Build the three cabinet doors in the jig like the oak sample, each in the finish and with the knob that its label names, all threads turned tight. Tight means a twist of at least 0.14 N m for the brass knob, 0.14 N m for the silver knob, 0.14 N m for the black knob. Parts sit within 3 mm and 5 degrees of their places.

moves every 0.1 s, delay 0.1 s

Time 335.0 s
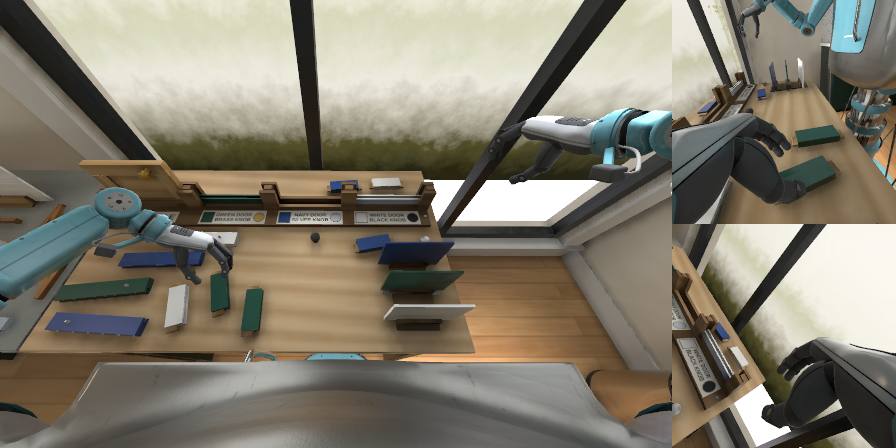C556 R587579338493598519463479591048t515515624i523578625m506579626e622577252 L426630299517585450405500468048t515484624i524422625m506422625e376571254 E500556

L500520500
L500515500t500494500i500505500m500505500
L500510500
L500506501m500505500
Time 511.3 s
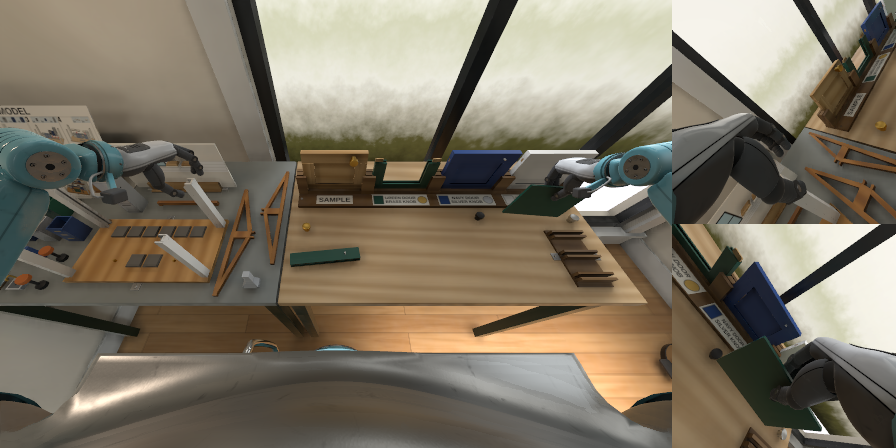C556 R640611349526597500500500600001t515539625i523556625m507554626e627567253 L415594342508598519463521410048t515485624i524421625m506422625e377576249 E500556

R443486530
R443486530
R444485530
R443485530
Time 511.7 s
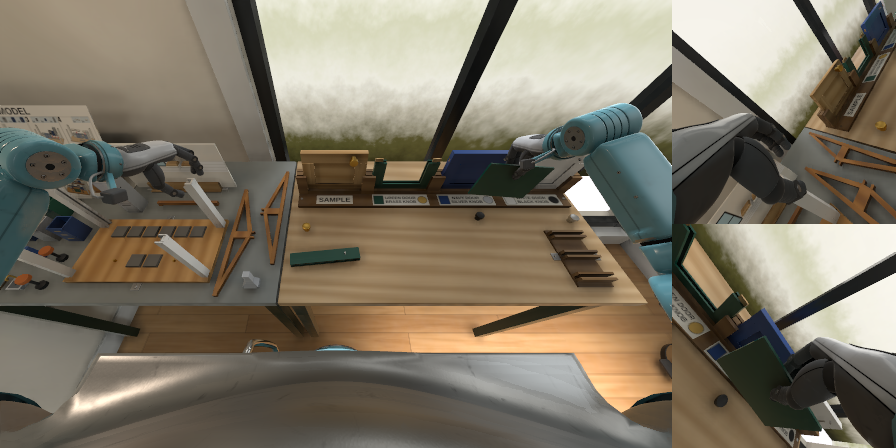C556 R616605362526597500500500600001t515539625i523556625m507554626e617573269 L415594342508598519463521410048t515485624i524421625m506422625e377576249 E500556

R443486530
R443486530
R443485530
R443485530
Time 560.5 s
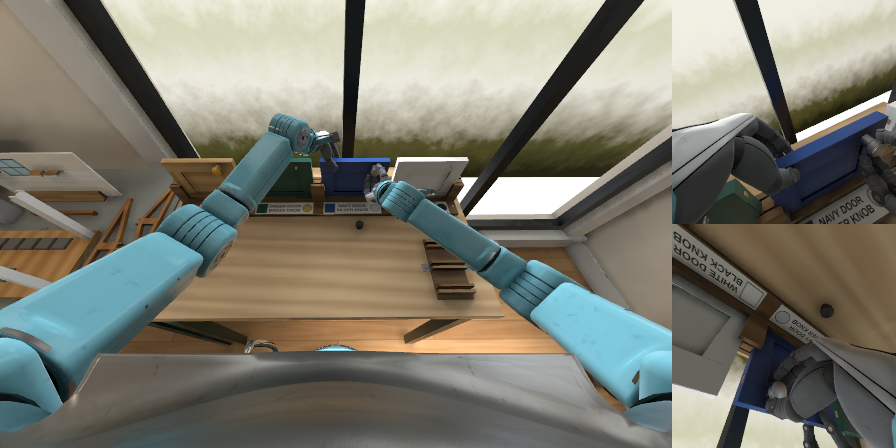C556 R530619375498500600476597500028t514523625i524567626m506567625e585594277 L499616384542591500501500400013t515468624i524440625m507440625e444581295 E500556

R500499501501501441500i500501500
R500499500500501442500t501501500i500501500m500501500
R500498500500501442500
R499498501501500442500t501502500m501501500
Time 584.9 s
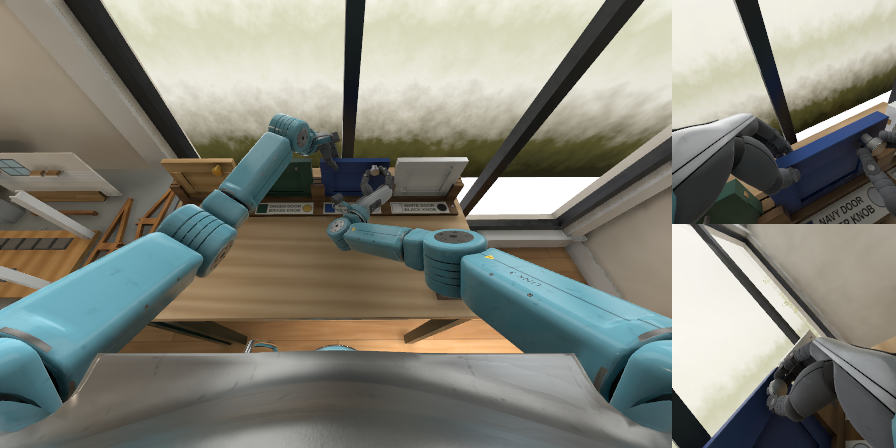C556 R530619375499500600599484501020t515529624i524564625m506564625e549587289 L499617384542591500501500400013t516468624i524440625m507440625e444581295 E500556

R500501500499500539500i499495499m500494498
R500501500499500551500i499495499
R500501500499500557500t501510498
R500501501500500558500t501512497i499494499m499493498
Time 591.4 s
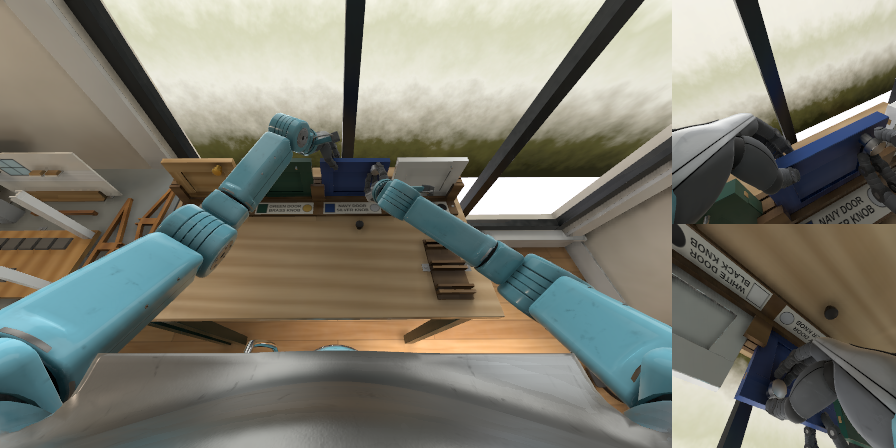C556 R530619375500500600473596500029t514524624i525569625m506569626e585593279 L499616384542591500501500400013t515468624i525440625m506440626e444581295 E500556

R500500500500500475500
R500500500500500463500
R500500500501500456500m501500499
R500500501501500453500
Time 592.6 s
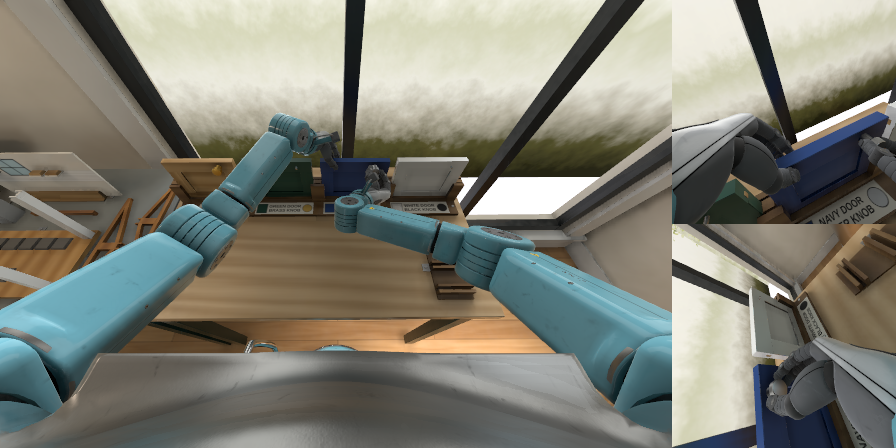C556 R530618375499500600577564501021t515529625i524565625m507565625e565587291 L499616384542591500501500400013t515468624i525440625m506440626e444581295 E500556

R500501500500500502500t505537481
R501501500500500510500t505538481i497480492m499481491
R501501500500500521500
R501502500499500531500i497480493
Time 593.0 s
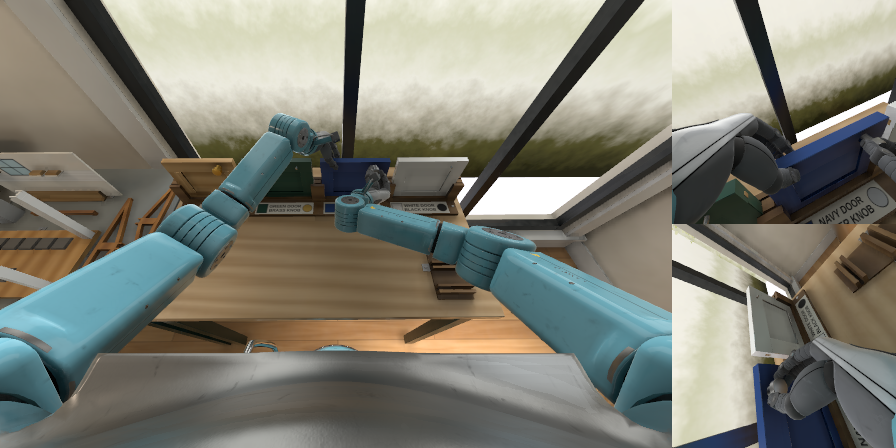C556 R530618375499500600573568501017t515532624i524564625m507564625e566587290 L500616384542591500501500400013t515468624i525440625m506440626e445581295 E500556

R501501500499500536500 Lt503473489i496516493
R500501500500500533500
R500502500500500527500e516508488
R499502500500500517500
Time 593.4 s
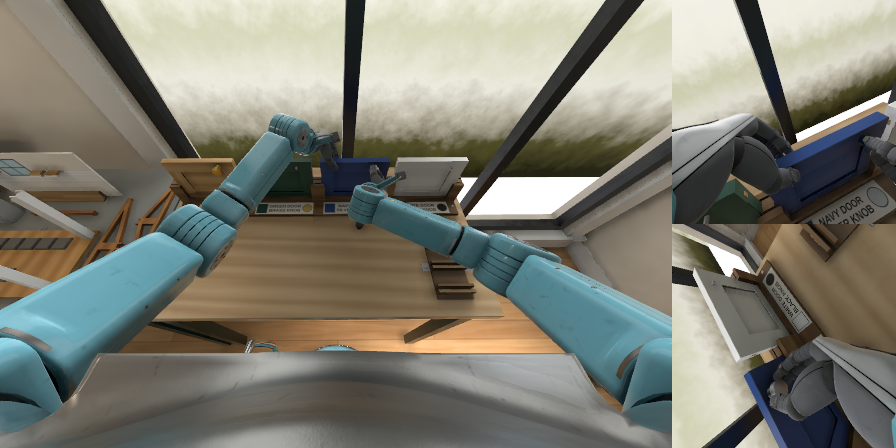C556 R530618376500499600535594501017t511532623i524562625m508565625e575589287 L499616384542591500501500400013t515468624i523440625m506440626e444581296 E500556

Rt512538481i497483493m497480490
hold
hold
R499502500499499499500t507521493i497491497m501490496
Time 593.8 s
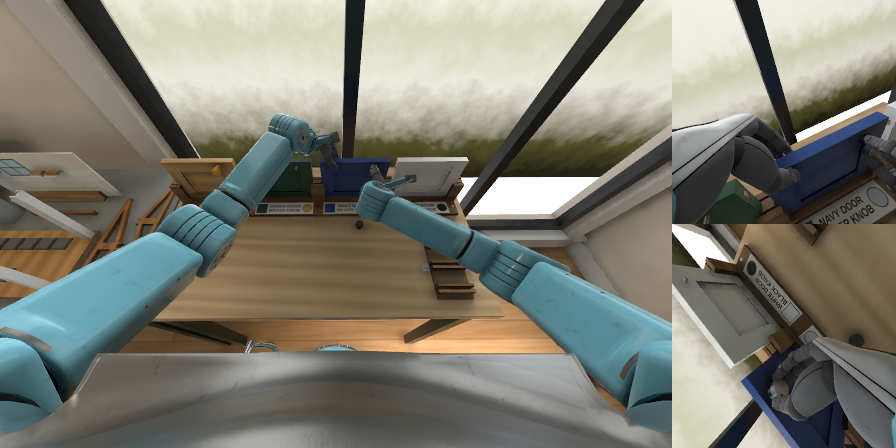C556 R530618376500499600521598501015t509532623i525561625m504563624e577591285 L500616384542591500501500400013t515468624i523440625m506440626e444581296 E500556

R499502500499499498500t499500500i499500500m502501501
R499502500500500497500t499499500i499501500m502503501
R500501500500500497500t499499500i499501500m501504501
R500501500500500497500t499500499i500502500m501504500
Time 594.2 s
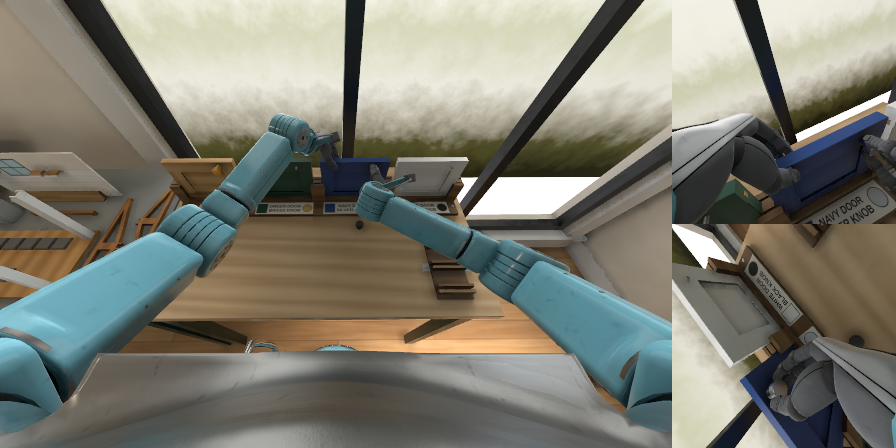C556 R530619375499500600524597501019t510529624i525563625m505564625e576590285 L500616384542591500501500400013t515468624i523440625m506440626e444581296 E500556

R500500500500500496500t499499499i500502500m502504500
R499500499500500496500t502492500i500508500m501507500
R500500498500500499500t505492500m501505500
R500500492500500508500t505495501i499505500m500502500
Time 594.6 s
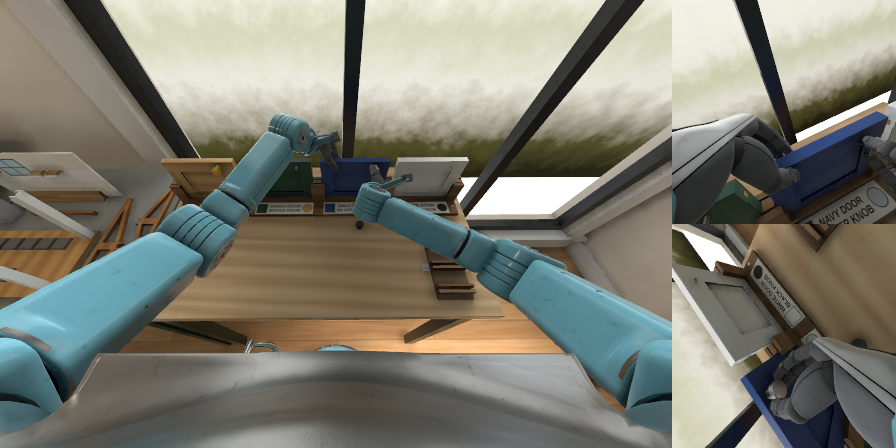C556 R530619375500500600529596500026t509527623i525566625m507569625e576590286 L500616384542591500501500400013t515468624i523440625m506440626e445581295 E500556

R500500485500500520500
R500501483500500533500t502501500
R500501485499500542500
R500500486499500546500t501501500
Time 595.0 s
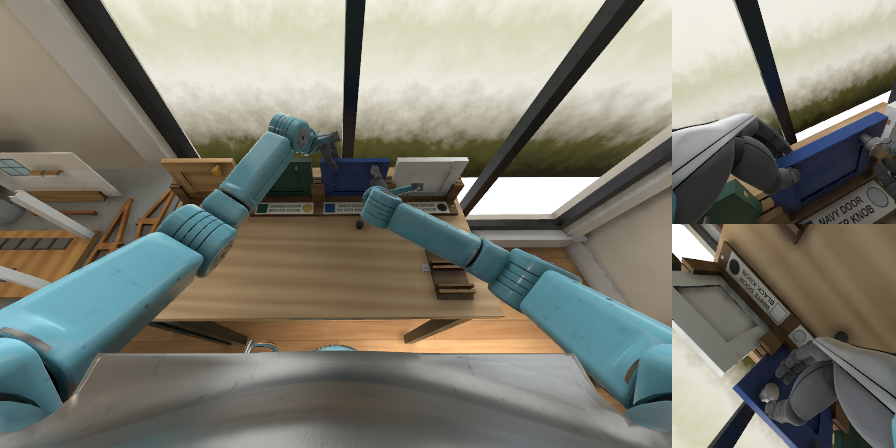C556 R530619370500500600502600500035t514522624i524571625m507571625e582593280 L500616384542591500501500400013t515468624i523440625m506440626e445581295 E500556

R500499486500500546500
R500500488500500540500
R500500491501499531500
R500500495501499518500
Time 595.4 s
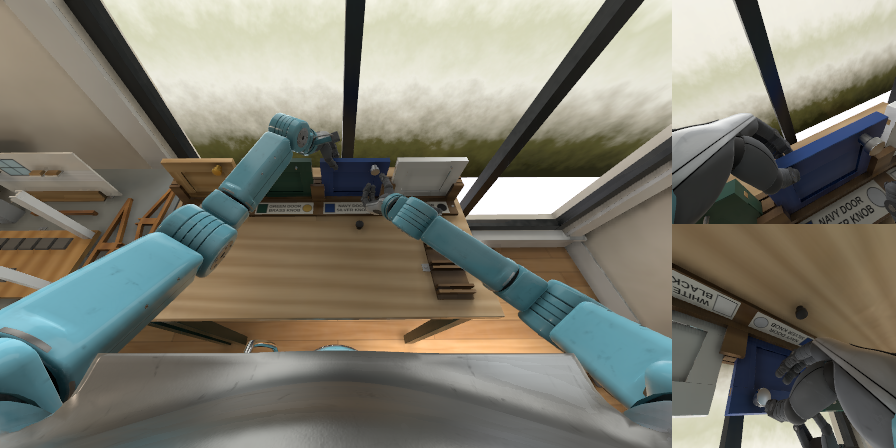C556 R530619364500501600442581500034t515522624i524571625m507571625e593597268 L500616384542591500501500400013t515468624i523440625m506440626e444581296 E500556

hold
R500500501500500501500
hold
hold
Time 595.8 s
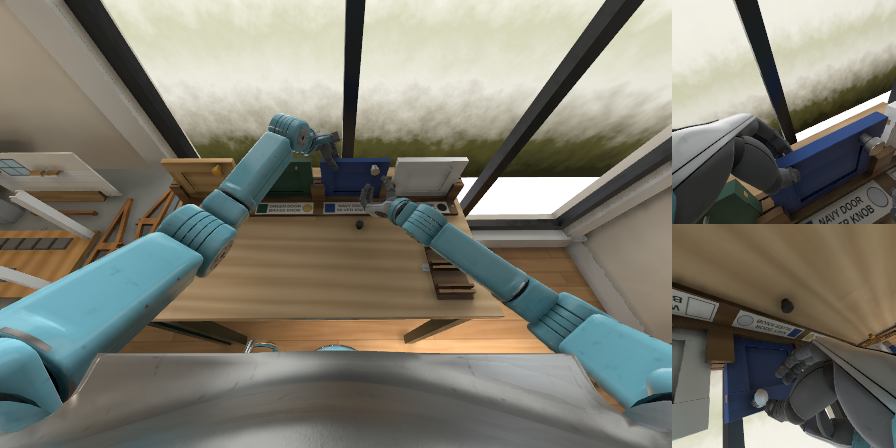C556 R530619363499500600429571500034t515523624i524571625m507571625e595598264 L500616384542591500501500400013t515468624i523440625m506440626e445581295 E500556

R498502499496502501500t501498500i500502500m500502500 L500501500t501486496i499508498m500506498
R497504498490504504500 L500500500t501500500i500501500m500501500
R495506496482507507500e490501508 Lt500501500i500499500m500499500
R494509495475510510500t500499500 Lt500501500i500499500m500498500
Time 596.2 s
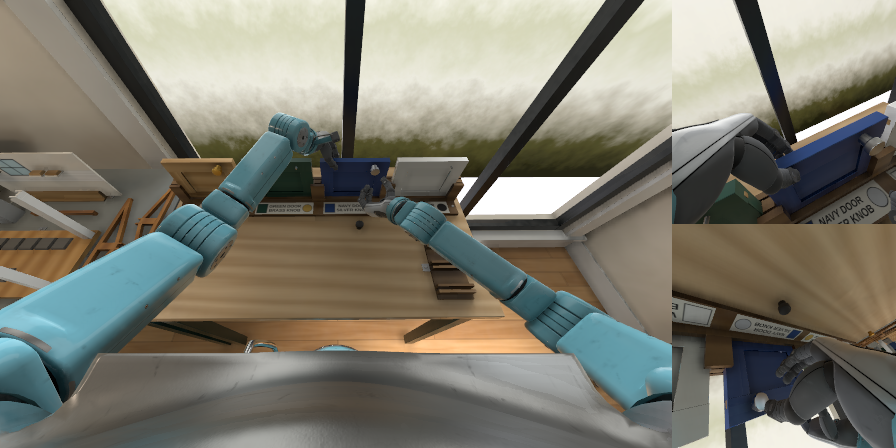C556 R529620362502506600427569497036t515521624i524572625m507572625e594598265 L500616384542591500501500400015t515469624i523440626m506439626e444581295 E500556

R492511495471512512500 Lt500501500i500498500m500498500
R492512495470513512500 L500499500t500502500i500497500m500497500
R492512495469513512500 L498495500t500504499i500495499m500495499
R493512495468513513500 L495490500t500503500
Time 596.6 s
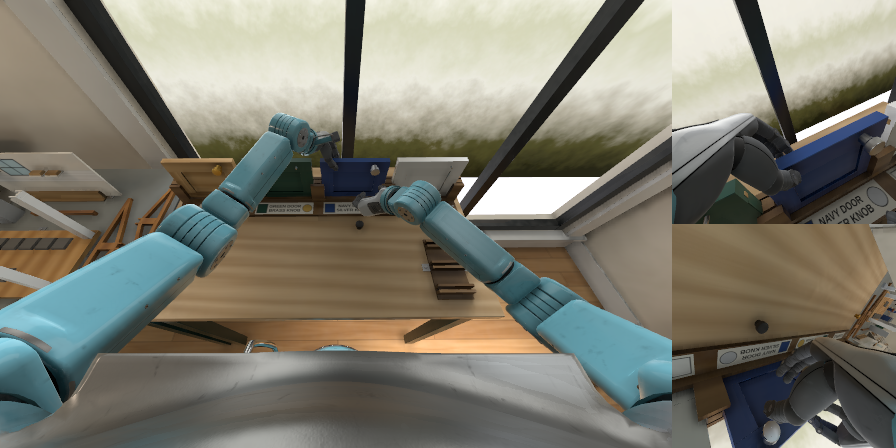C556 R527626360514545588416552486037t515521624i524573625m507573625e587598271 L500616384542591500501500400019t515471625i523437626m506437626e444581295 E500556

R493512496468513513500 L490482499i500497500
R493513497469512513500 L485476498501501500500m500499500
R493514497469512512500 L475477492502502502500t500499500
R493514497469513512500 L466481486503504504500e466506494
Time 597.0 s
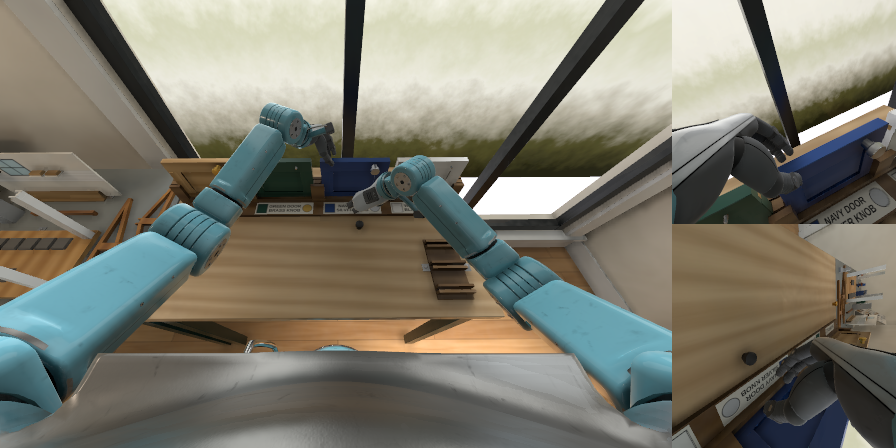C556 R524632357515582555405528484037t515521624i524573625m507573625e578595280 L496609383542591501500500400026t515474624i523433625m506433625e441581296 E500556

R494513497470513512500 L456486479504505506500e454508488
R495513497472511511500 L450490474504506507500e449509483
R496511497479508508500 L447492471504507508500
R497508498487506506500 L446492471505507508500
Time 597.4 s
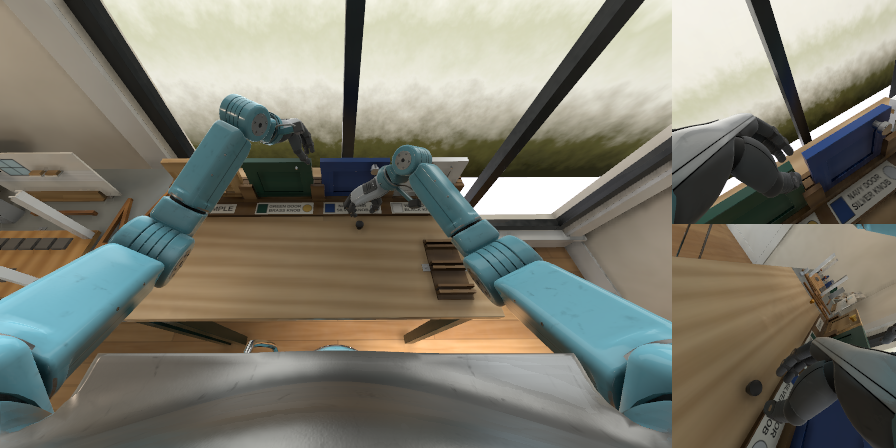C556 R521639354505599513400506494037t515521624i524573625m507573625e569590287 L478603375535594504494506400026t515473624i523433625m506433625e423584291 E500556

R499504499494503503500 L446492470505507508500
L447492470505507507500
L447492471505507507500
L446493471505507508500
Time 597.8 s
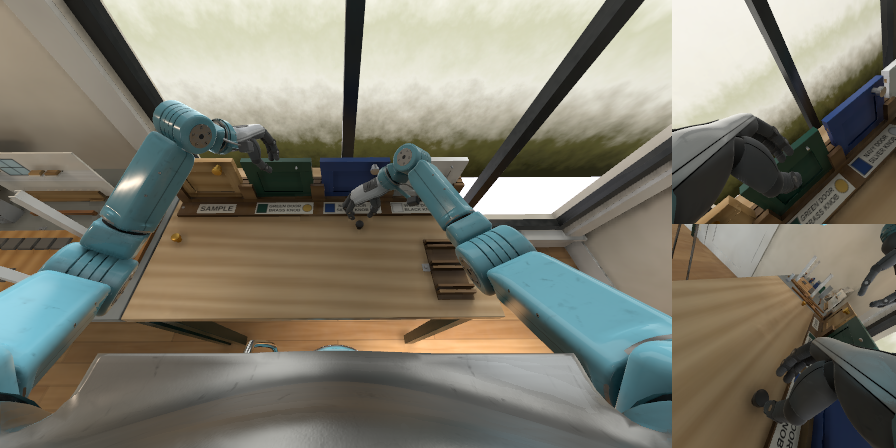C556 R520640353500600500400500499037t515521624i524573625m507573625e567587290 L455599363525597508483513402026t515473624i523433625m506433625e403585279 E500556

L446492471505507508500
L446492471505507508500
L448493472505507507500
L453494475504506507500
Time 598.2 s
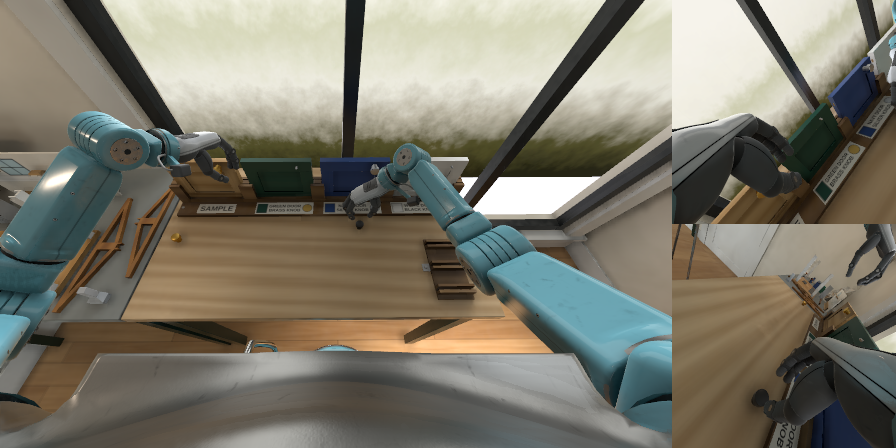C556 R520640353500600500400500499037t515521624i524573625m507573625e567587290 L432596351515598514472518406026t515473624i523433625m506433625e384579263 E500556

L465494481503505505500
L477496488502503504500
L488499494
hold
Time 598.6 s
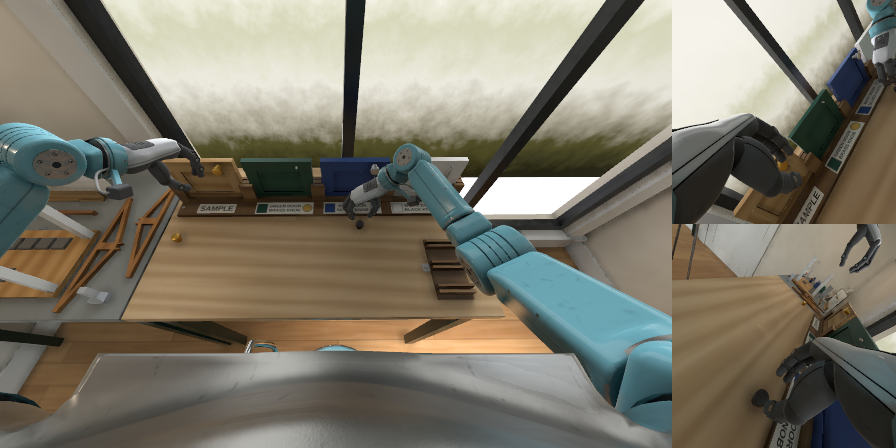C556 R520640353500600501400500499037t515521624i524573625m507573625e567587290 L416593343508598519464521409026t515473624i523433625m506433625e373569249 E500556

L499500500500500500500
hold
hold
R500504500
R500510501499501500500
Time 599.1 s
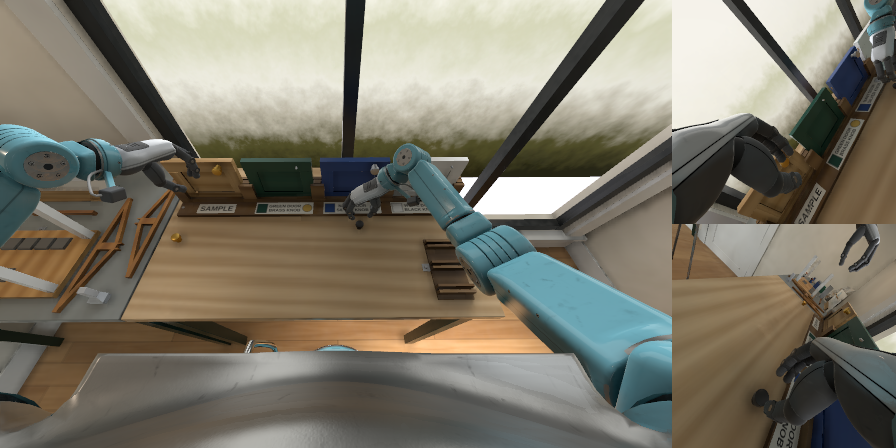C556 R520641353500600501400500499037t515521624i524573625m507573625e567588290 L415593342508598519463521409026t515473624i523433625m506433625e373569248 E500556

R500517501
R500521501
R500521500
R500517500t500502500i500498500m500498500
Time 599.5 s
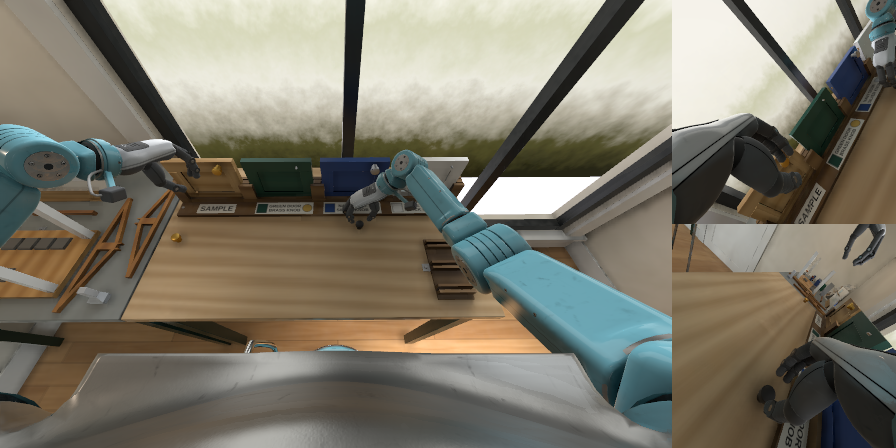C556 R520647353500600500400500500037t515521624i524573625m507573625e564587290 L415593342508598519463521409026t515473624i523433625m506433625e373569248 E500556

R500512500t500505500i500496500m500496500
R500508500m500496500
R500504500t500504500i500496500m500496500
Rt500503500i500496500m500496500
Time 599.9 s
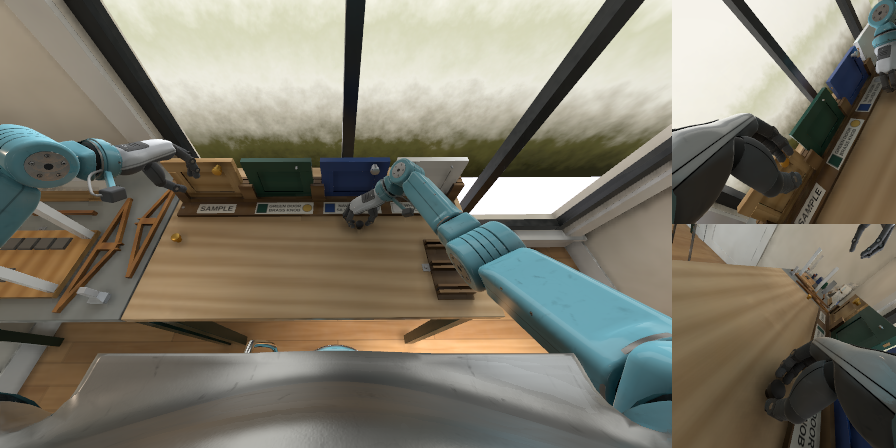C556 R520653353500600500400500500031t515524624i524570625m507570625e562586291 L415593342508598519463521409026t515473624i523433625m506433625e373569248 E500556

Rt500503500i500496500m500496500
Rt500503500i500496500m500496500
Rt500504500i500496500m500496500
Ri500496500m500496500
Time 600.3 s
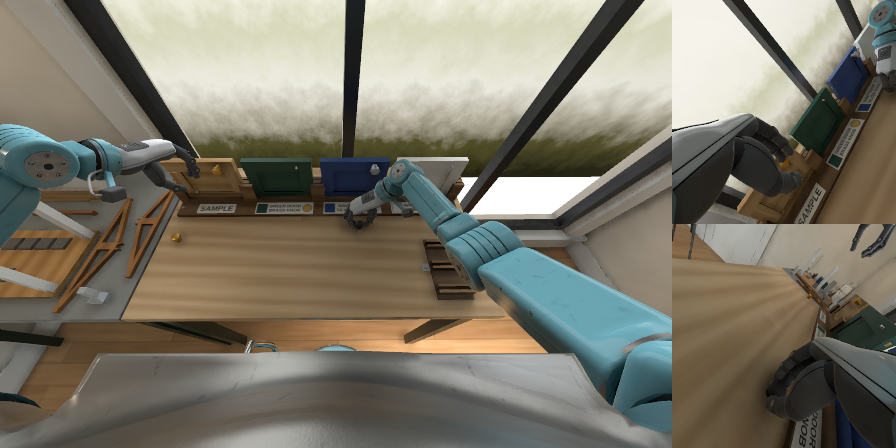C556 R520653353500600500400500500023t516527624i524566625m507565625e562586291 L415593342508598519463521409026t515473624i523433625m506433625e373569248 E500556

Rt499500500i500501500m499500500
Rt500504499i500499499m500499499
Rt500509498i499497499m500497499
Rm500496499
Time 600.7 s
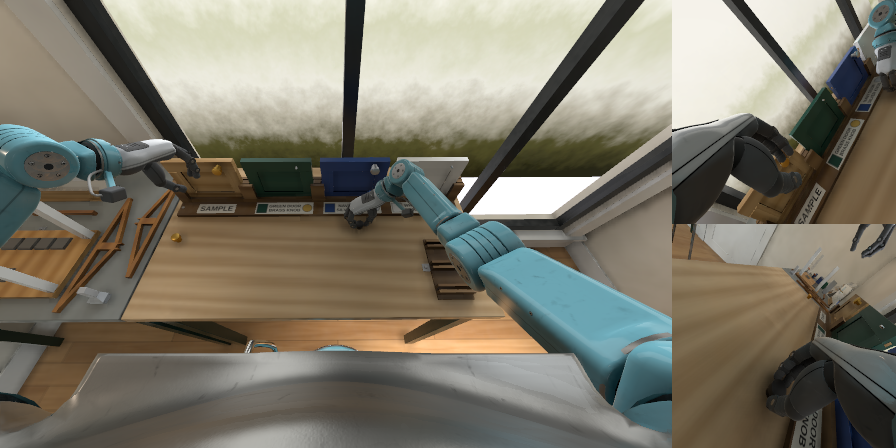C556 R520653353500600500400500500021t515528624i524565625m506564625e562586291 L415593342508598519463521409026t515473624i523433625m506433625e373569248 E500556

Rt501509498i499496499
R500499500i500495499m500495498
R500495500
R500489500
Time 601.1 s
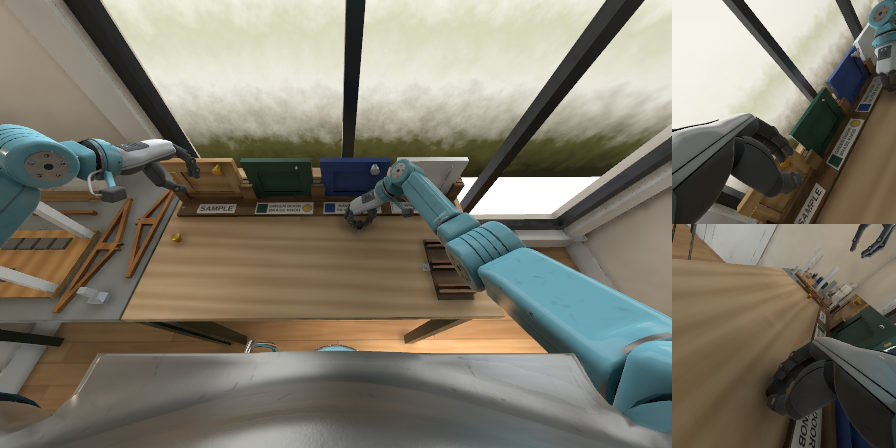C556 R520652353500600500400500500020t515529624i524564625m507564625e562586291 L415593342508598519463521409026t515473624i523433625m506433625e373569248 E500556

R500481500
R500476500
R500479500
R500485500
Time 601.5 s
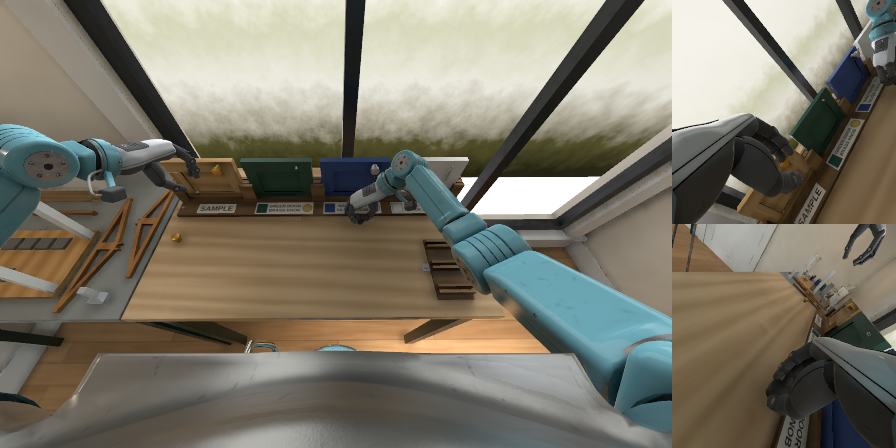C556 R520644353500600500400500499019t515529624i524564625m507564625e565587290 L415593342508598519463521409026t515473624i523433625m506433625e373569248 E500556

R500492500
hold
hold
hold
R500498500505498498500
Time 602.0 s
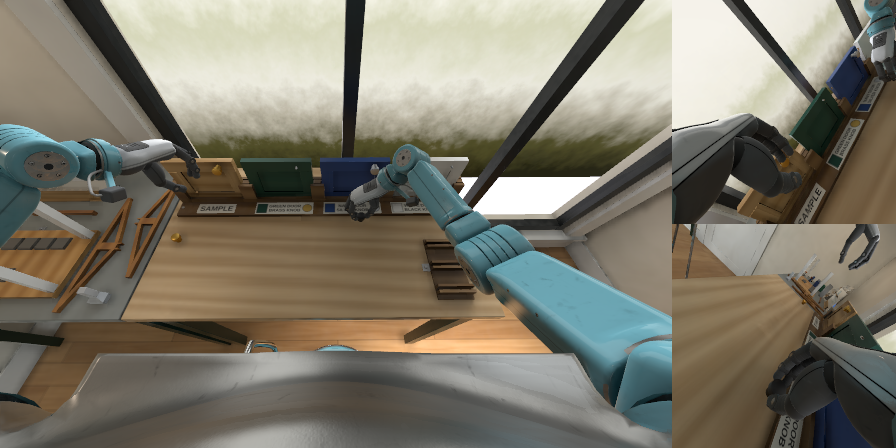C556 R520641353500600500400500500019t515529624i524564625m507564625e566587290 L415593342508598519463521409026t515473624i523433625m506433625e373569248 E500556

R500495499510495495500
R500491498518490491500
R500487498526487488500
R500485497531485486500
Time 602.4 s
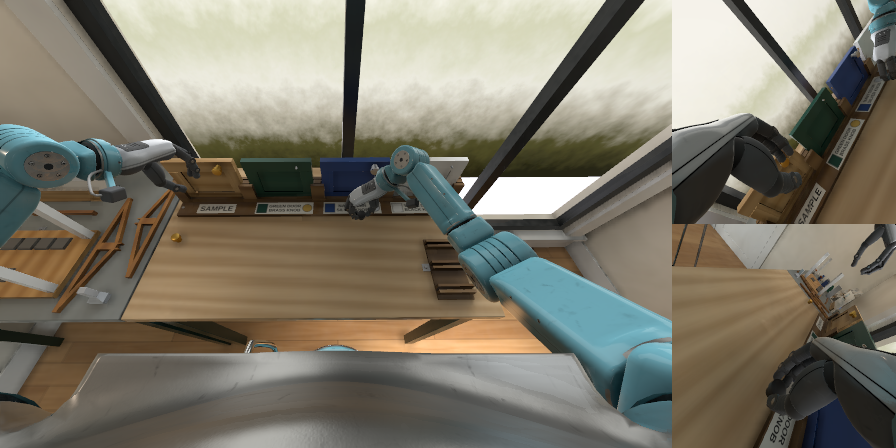C556 R520639353507599514401508493019t515529624i524564625m507564625e569590287 L415593342508598519463521409026t515473624i523433625m506433625e373569248 E500556

R500485497532484485500
R501486498532483484500
R501486498532483484500
R501487499530483483500
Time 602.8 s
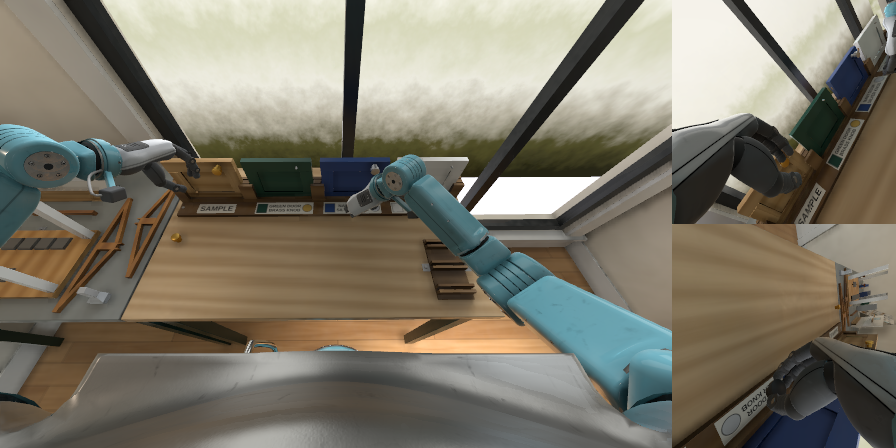C556 R521633354518578559409536480019t515529624i524564625m507564625e578595280 L415593342508598519463521409026t515473624i523433625m506433625e373569248 E500556

R502488500526484480500
R503491502518485474500e501496503
R503493504510486469500
R502494505504488465500
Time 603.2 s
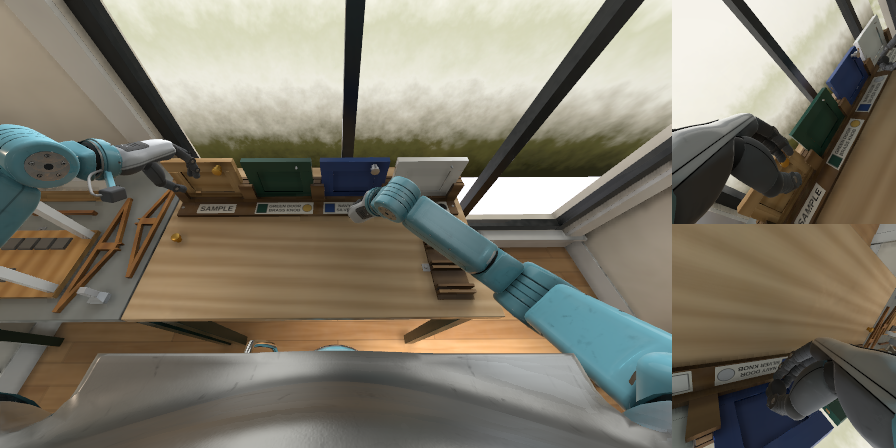C556 R522627355519545587430568480019t515529624i524564625m507564625e583595277 L415593342508598519463521409026t515473624i523433625m506433625e373569248 E500556

R503495505501490462500
R503495505500490461500
R504495504500490462500
R504495504500490462500
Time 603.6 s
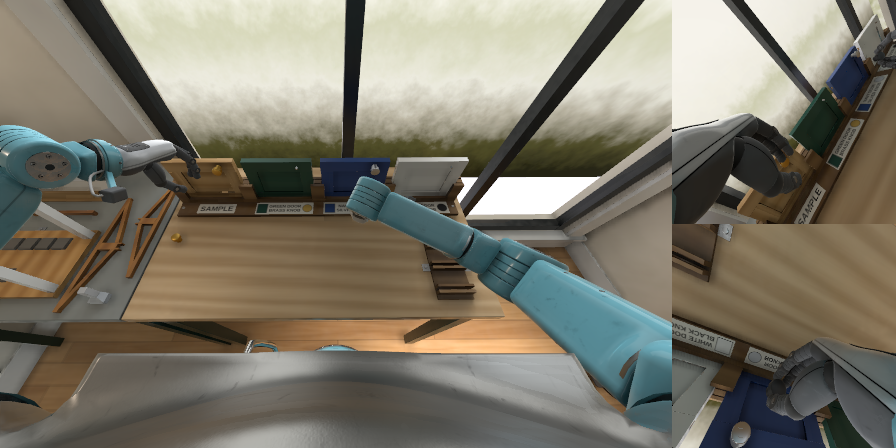C556 R523624357524530592479595475019t515529624i524564625m507564625e575589287 L415594342508598519463521409026t515473624i523433625m506433625e373569248 E500556

R505495505500491462500
R504495505500491461500
R504495505500490461500
R505494505501490462500
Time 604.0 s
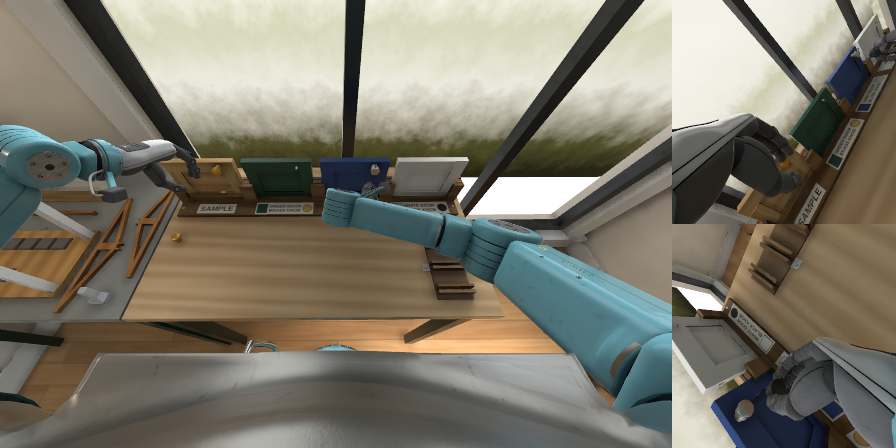C556 R525621359523516596537590476019t515529624i524564625m507564625e565584293 L415594342508598519463521409026t515473624i523433625m506433625e373569248 E500556

R506494505501490462500t502509498i499496499m499496499
R505495505500490462500
R505495505500490462500
R505495505501491464500
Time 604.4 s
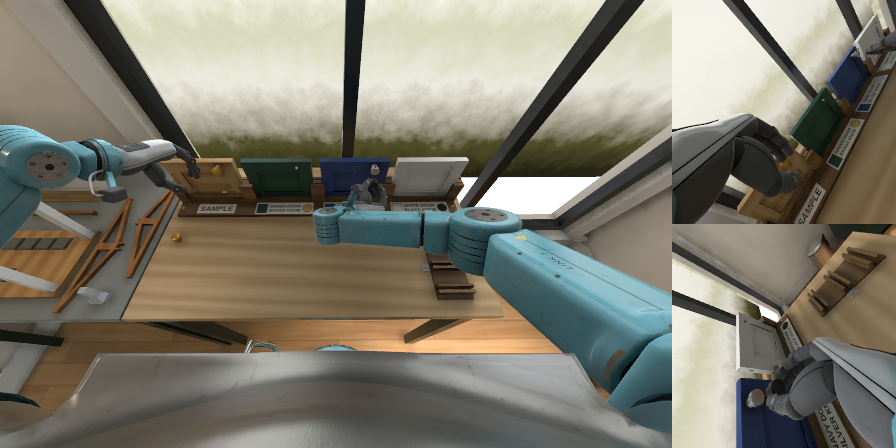C556 R527618362514505599582555486019t516529624i524564625m506563625e559580296 L415594342508598519463521409026t515473624i523433625m506433625e373569248 E500556

R505495504501491466500
R504496503500493474500
R503497502500496483500
R501499501500498492500
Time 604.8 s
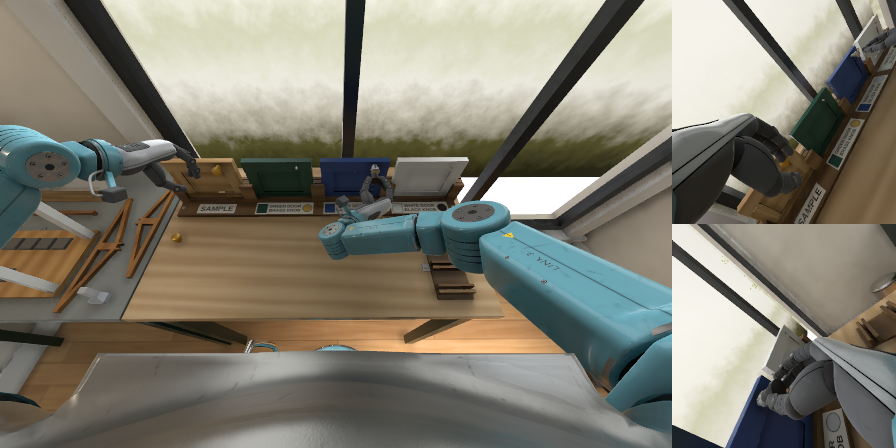C556 R529616363502500600599511498019t516529624i524564625m506563625e557579297 L415594342508598519463521409026t515473624i523433625m506433625e373569248 E500556

R500500500
hold
hold
B500497500
B500488500
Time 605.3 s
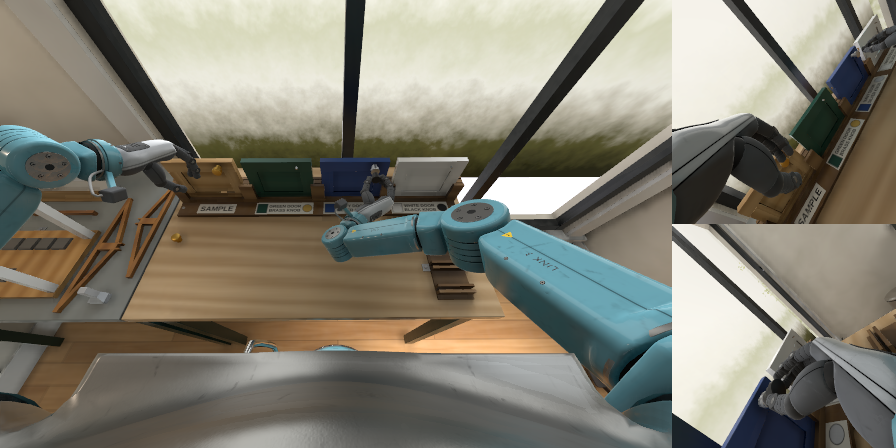C556 R529616364500500600600503500019t516529624i524564625m506563625e557579297 L415594342508598519463521409026t515473624i523433625m506433625e373569248 E500556

B500475500
B501462501
Rt500509498i499495499 B501452501
B501444501
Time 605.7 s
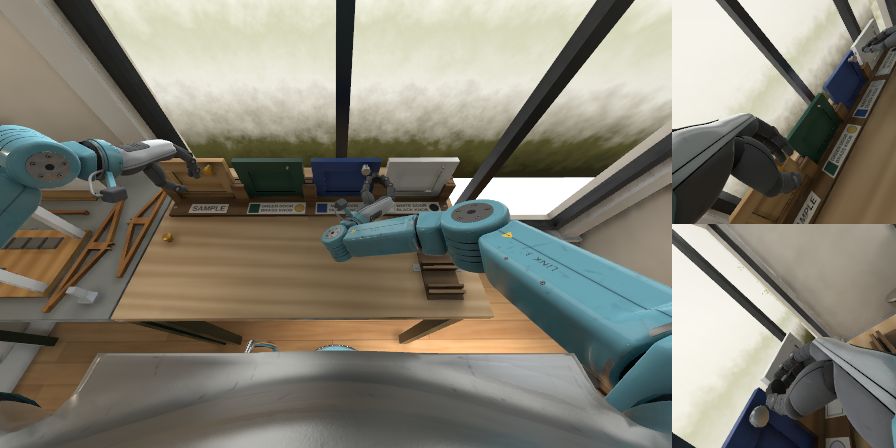C556 R529616364500500600600504500019t516529624i524564625m506563625e557579297 L415594343508598519463521409026t515473624i523433625m506433625e373569248 E500556

L501500500 B501440500
B501439500
B501441501
B501446501
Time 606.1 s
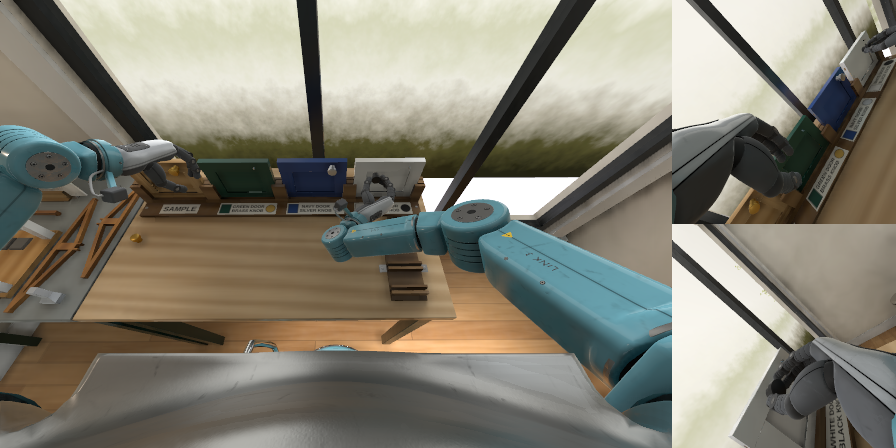C556 R529616364500500600600504500019t516529624i524564626m506563625e557579297 L415594343508598519463521409026t515473624i523433625m506433625e373569248 E500556

B501453501
B501463500
B501475500
B500489500
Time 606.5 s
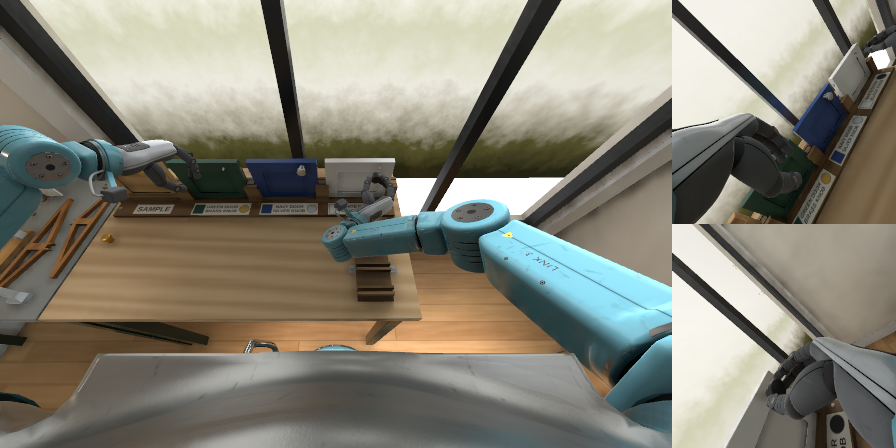C556 R529616364500500600600504500019t516529624i524564626m506563625e556579297 L415594342507598519463521409026t515473624i523433625m506433625e372569248 E500556

hold
hold
hold
hold
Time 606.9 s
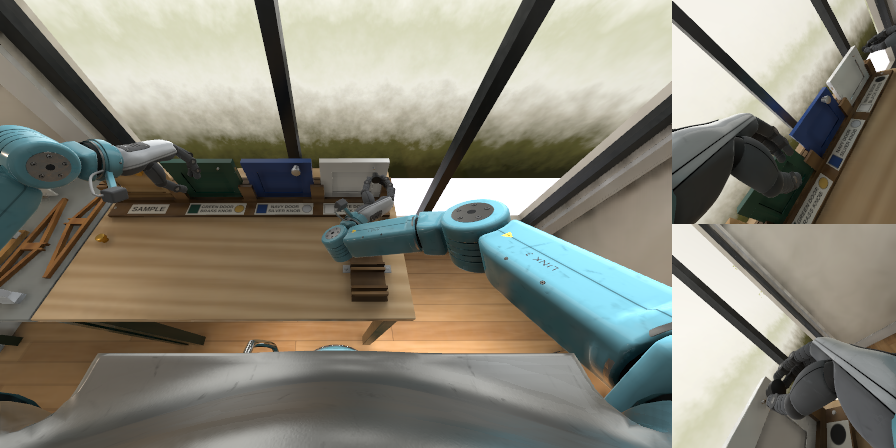C556 R529616364500500600600504500019t516529624i524564626m506563625e557579297 L416594343508598519463521409026t515473624i523433625m506433625e373569248 E500556

hold
hold
R500503502 L507500504499499499500t500501500i500499500m500499500
R502506505 L518501508499498498500t500505500i500496500m500496500
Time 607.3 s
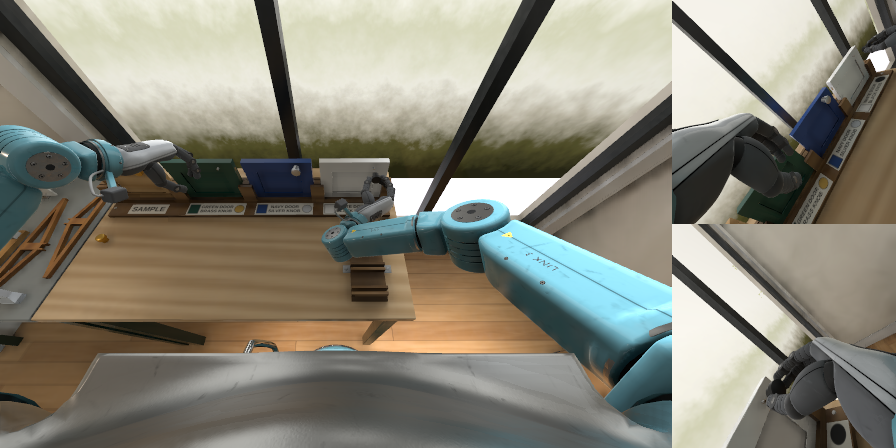C556 R529616364500500600600504500019t516529624i524564626m506563625e557579297 L415594343508598519463521409026t515473624i523433625m506433625e373569248 E500556

R502507510 L532503515497497496500
R502506514 L543503520496495494500
R501503513 L551503524496494493500t500501500
R501501509 L553504526496494493500
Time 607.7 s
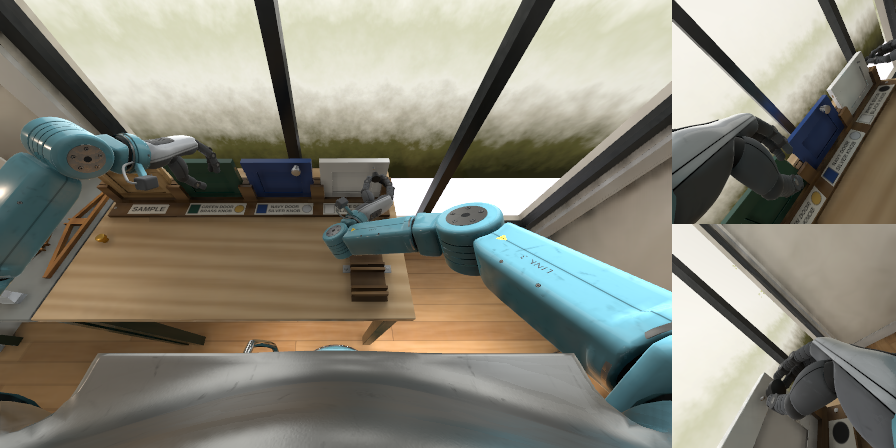C556 R529618368500500600600504500019t516529624i524564626m506563625e554580296 L428595348512598516469519407034t515478624i523429625m506429625e380576259 E500556

R500500505 L554505526495494493500
L553506526495494493500
R500500501 L553507526495494493500
L552508527495494493500
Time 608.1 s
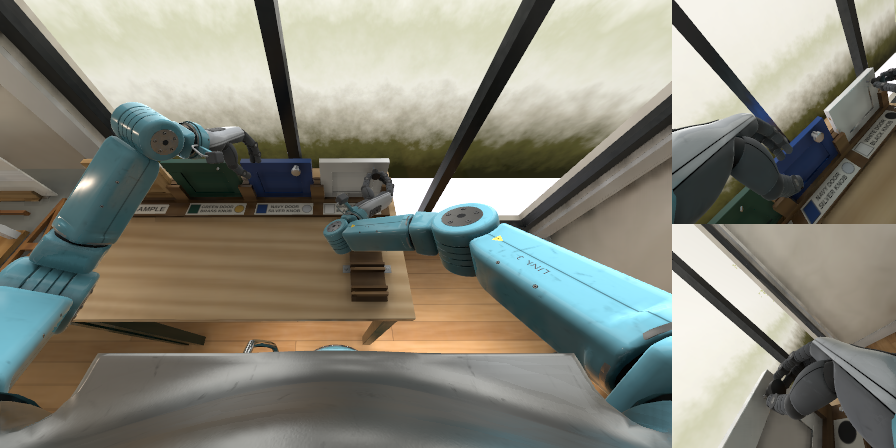C556 R530619370500500600600504500019t516529624i524564626m506563625e553580296 L450597359521597510479515403034t515478624i523429625m506429625e397583276 E500556

L552508527495494493500
L552507527495494492500
Rt499509498 L552507526496494492500
L552508526496493493500
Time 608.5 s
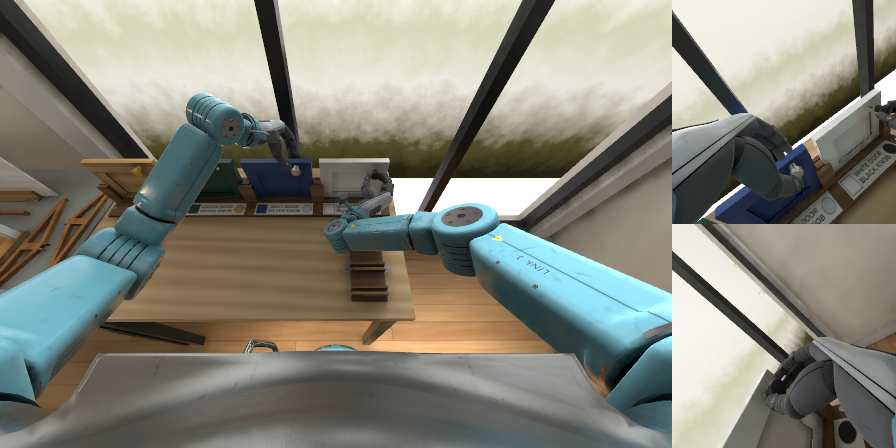C556 R530619370500500600600504500019t516529624i524564626m506563625e553580296 L473600370531595504489508401034t515478624i523429625m506429625e417584288 E500556

L549509525496494493500
L544510523496495494500
L532512517497496495500
L520514511499497497500
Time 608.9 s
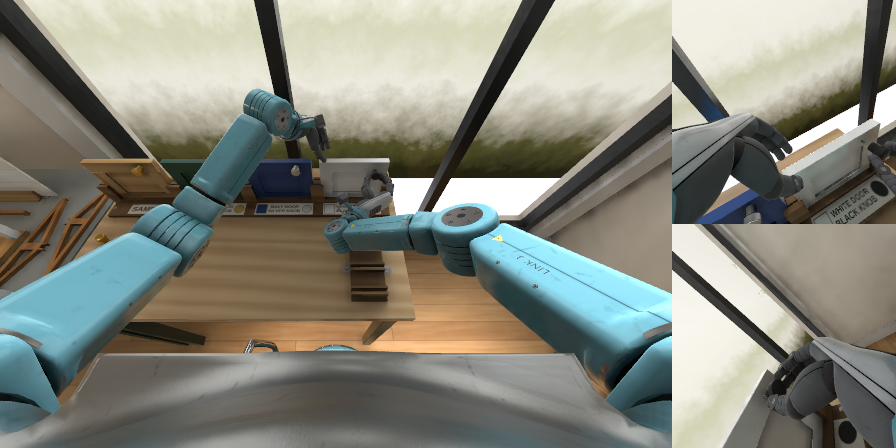C556 R530619370500500600600504500019t514529624i524563625m506563625e553580296 L494603380539592500497502400034t515478624i523429625m506429625e437580296 E500556

Rt502509497 L508513505500498498500
L501509502
L499505500
L499502500
